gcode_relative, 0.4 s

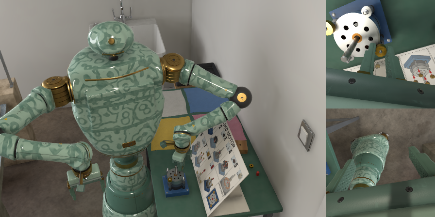R 354 -208 275, 0 1 -100, 1 -100 -1, 98. L 215 218 103, -1 -1 -100, -74 68 0, 19. Base. Camera 1215 -180 1335, -74 23 -63, 32 95 -2

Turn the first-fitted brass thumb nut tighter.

T2 G91 G1 X0.0 Y0.0 Z0.0 A0.0 B0.0 C-0.8 S30.8
